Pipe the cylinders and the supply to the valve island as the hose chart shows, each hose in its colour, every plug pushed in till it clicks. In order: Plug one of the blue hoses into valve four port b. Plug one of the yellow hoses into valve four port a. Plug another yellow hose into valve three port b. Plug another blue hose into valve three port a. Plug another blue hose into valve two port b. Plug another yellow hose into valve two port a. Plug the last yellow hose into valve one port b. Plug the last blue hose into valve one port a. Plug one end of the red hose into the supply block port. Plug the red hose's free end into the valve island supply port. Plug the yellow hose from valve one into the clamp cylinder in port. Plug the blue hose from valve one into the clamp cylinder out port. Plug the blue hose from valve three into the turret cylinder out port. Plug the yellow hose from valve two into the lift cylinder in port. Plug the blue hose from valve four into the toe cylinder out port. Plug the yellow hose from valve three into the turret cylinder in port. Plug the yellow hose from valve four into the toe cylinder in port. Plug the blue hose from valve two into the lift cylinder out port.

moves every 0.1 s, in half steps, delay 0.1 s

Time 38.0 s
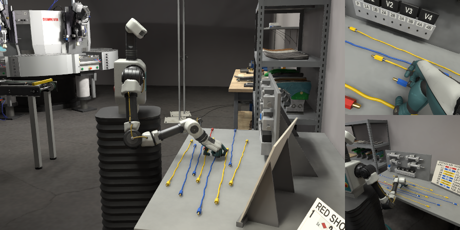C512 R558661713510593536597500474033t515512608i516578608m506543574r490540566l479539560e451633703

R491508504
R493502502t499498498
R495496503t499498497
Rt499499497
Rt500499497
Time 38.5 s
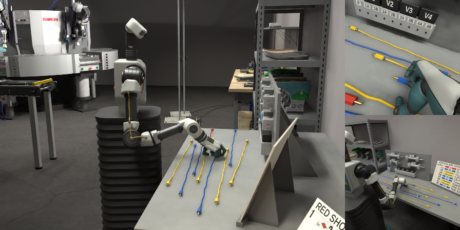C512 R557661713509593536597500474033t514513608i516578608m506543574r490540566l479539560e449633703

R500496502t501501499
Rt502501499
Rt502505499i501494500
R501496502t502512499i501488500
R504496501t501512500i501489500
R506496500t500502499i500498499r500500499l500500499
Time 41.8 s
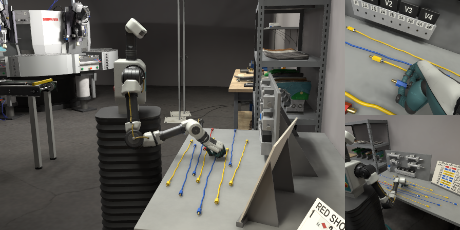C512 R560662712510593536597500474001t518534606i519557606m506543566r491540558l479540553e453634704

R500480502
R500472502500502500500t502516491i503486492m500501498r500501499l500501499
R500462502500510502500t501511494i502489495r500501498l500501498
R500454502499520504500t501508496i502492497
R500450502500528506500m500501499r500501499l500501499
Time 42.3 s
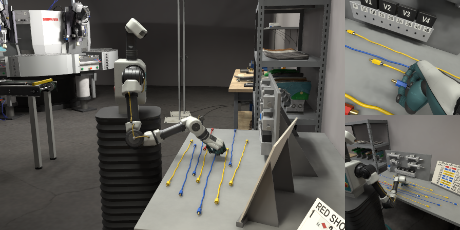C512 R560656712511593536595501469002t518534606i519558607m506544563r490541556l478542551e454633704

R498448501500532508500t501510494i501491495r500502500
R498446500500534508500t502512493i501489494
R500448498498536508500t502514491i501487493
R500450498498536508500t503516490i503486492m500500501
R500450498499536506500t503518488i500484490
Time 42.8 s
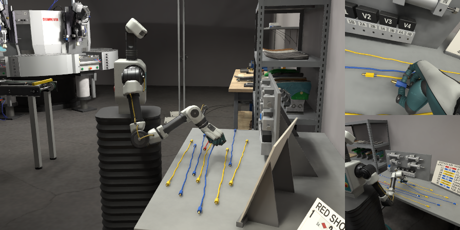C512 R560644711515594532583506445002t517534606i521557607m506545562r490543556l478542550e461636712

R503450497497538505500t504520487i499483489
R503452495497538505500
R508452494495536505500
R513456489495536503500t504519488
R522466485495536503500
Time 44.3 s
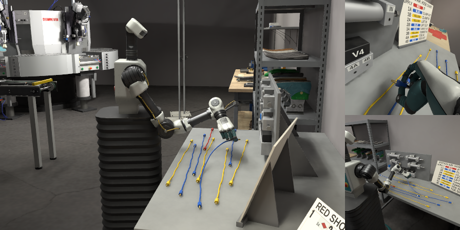C512 R582639699533594490500489401002t518534606i520558607m506545562r490543555l478542550e493628740

R564540485481524487500t502513492i500488493
R563532487484516490500t503515491i501486492m500500501
R552520489491508494500t503517490i502485491
R529508493497504497500t503519489i503483490r500500501
R509500498t503520488i504483489
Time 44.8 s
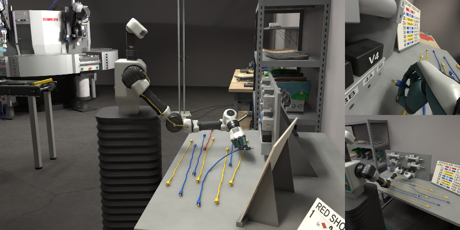C512 R599649694538588470481476405002t518534606i519557607m506545563r490543555l478542550e506618740

Rt503518489i503484490
Rt503514492i502488493m500500499r499501499
Rt502509495i501492497
Ri501493497
R509496498499500496500
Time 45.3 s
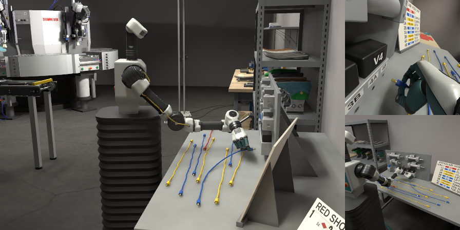C512 R600649694538587470481476405002t519534606i518557607m506545562r490544555l478542550e506618740

R524494494499498489500t501509495
R531492491497498489500
R522494493
R513494497i502491495m500500501
R506496500t501508497i502492496
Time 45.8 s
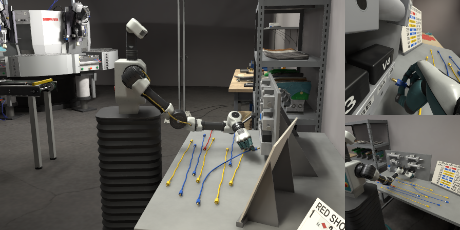C512 R605649692543585469480475405002t519535605i518558608m506545562r489544555l478542550e510615739

R504494501
Rt501509496i501491495l501499501
Rt501511494i501489493
Rt502513493i503487492
Rt502515491i503485491
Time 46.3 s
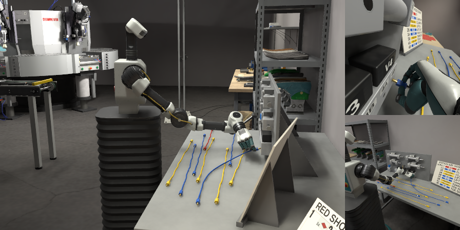C512 R606649692543585469480475405002t518535605i518558607m506545563r489544555l478542551e511614739

R500496502t503518490i504483489
R495498503t503519489i504482488
R495500503t503520489i504481488
Rt502518490i504482490
R500498500t502514493i503486493m500500499l500501500
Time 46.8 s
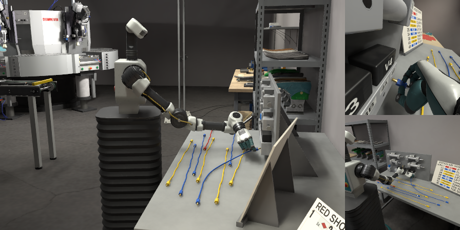C512 R606649692544584469480475405001t519535605i519557607m506545563r489544555l478542551e510614739

R504496499t501509496i502490495r500500499l500501499
Ri502491495
R502494500t501510495i502490494r501500500
Rt502513494i503488493r500500501l500499501
Rt502515492i503486491m500500501
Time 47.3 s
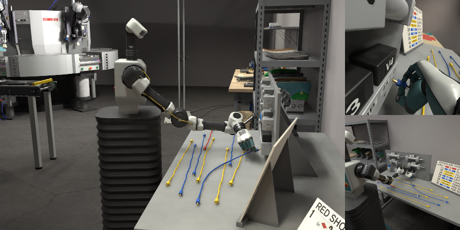C512 R607649691543585469480475405002t518535605i519558608m506545562r490544555l478542550e511613739

Rt502516491i500483489
Rt503518490i498482487l501500500
R501496504t504516491i502483489
R499496504t504518490i503482488
hold
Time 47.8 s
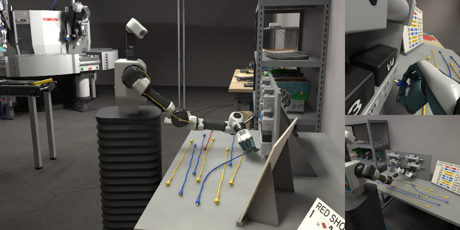C512 R607649691543585469480475405001t517535605i518557608m506545563r490544556l478542551e511613739

Rt504519489i504481487
R500494502t504515492i503484490m500500498r500500499l500501499
R499490504t503511495i502488493m500501497r500501498l500501498
R499486506t503506498i501492496
R499484506t503504499i500494497
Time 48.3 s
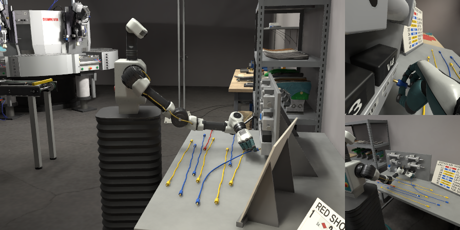C512 R607649691543585469480475405001t518535605i520558608m506545561r490544555l478543550e511613739

R501486504m500500501l500500501
R501490502r500500501
R502494500t500504499i500496498m500499502r500499501l501499502
Rm500499502r500499501
Rt501504498i501495497r500499501
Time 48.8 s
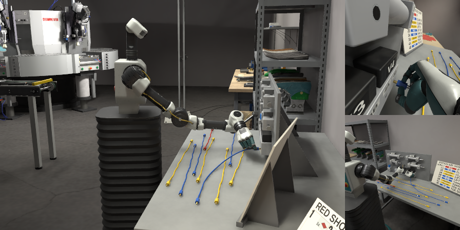C512 R607648692543585469480475405003t519534606i518558608m506546561r490544555l478542550e512613739

Rt502505498
hold
R502494500t502510495i502490494m500499502r500500501l501499502
R506494501t503517491i504484490
R508494500t503521488i504481487m500500501l500500501
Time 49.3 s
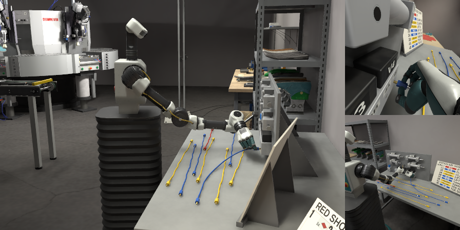C512 R608648692543585469480475405002t518534606i518558608m506545563r490543556l478541551e512612739

R510496501t503521488m500501499r500500499l500501499
R513494499i504480487
R516492500
R519494499
R521494499
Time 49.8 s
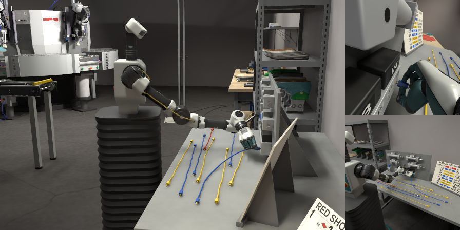C512 R609648692543585469480475405001t517535606i519558608m506545563r490543556l478542551e515609739

R523494500
R523494500
R516494500
R516494500
hold
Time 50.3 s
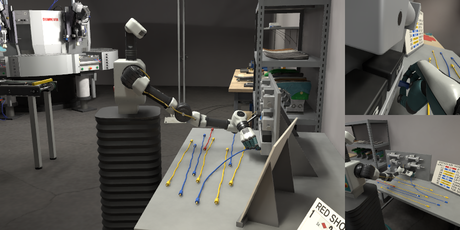C512 R611647691543585469480475405001t515536605i519558608m506545563r490543556l478542551e517606739

hold
R504496501
R494496500
R491496502t505520488i504480486m500500499
R489496503
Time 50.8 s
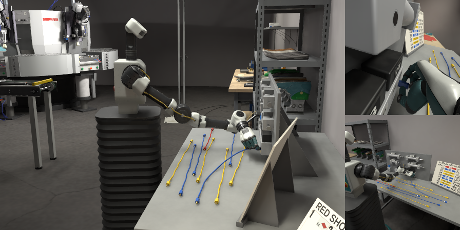C512 R611647691544584469480476405001t516535606i519558608m506545563r490543556l478542551e515608739

hold
Rt502516491i503483490r500501499
hold
Rt503518489i504482488
Rt502515491i503485490
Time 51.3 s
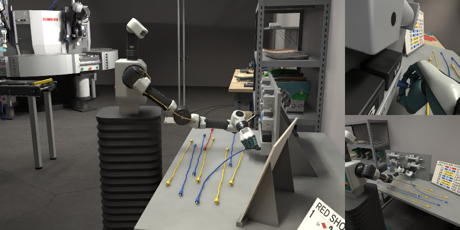C512 R610647691544584469480475405001t517535606i519558608m506545562r490544556l478542551e514610739

R495498503t501505497i501494497
R500498502t500499500i500501500
Rt500497500i500503500
Rt500495500i500505499
R498498500t500492500i499509499m500499505r500499502l500498504
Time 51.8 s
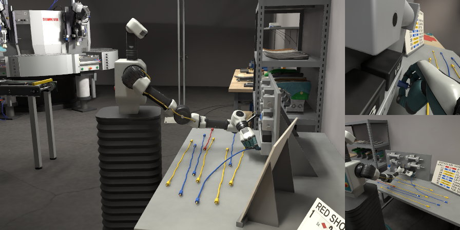C512 R610647692543585469480475405004t516533606i518560609m506545562r490544556l478542551e515609739

Rt501495500i499507499m500498507r500497504l500499503
Ri499503500m500499508r500497507l501498506
Rm500500506r500499504l501499504
Rt500501500m500500503r500500502l500500503
R495496503m500500503r500500502l500500502
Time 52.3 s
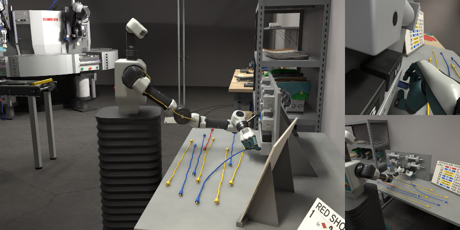C512 R611647691543585469480475405014t517527606i517567608m506543571r490541562l479539557e515609739

Rm500501504r500499503
Rm500501504r500500502
Rm500501504r500500502l500500501
hold
R493492504502494500500
